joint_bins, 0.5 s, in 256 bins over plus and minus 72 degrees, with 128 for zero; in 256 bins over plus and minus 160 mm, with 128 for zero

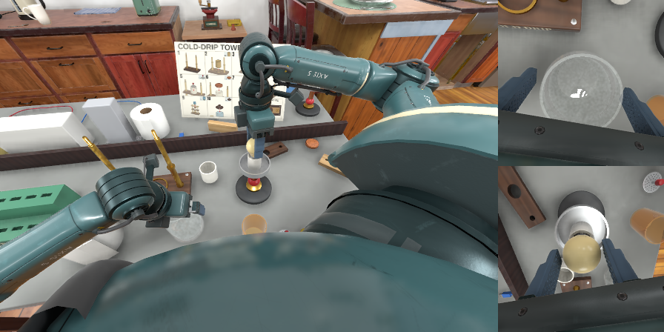R joints 69 67 -61 127 -91 102 169, 356 -273 207, 0 0 -100, -93 37 0, 54. L joints 61 17 -80 116 -131 91 53, 369 -37 108, 26 -21 -94, -62 -78 0, 110. Torso joints 496. Base. Head -38 50. Camera 90 -47 539, 51 -39 -77, -61 -79 0

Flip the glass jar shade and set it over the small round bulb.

127 127 129 128 127 129 51 126 127 128 126 126 126 126 127 120 128 128 128 128 128 128
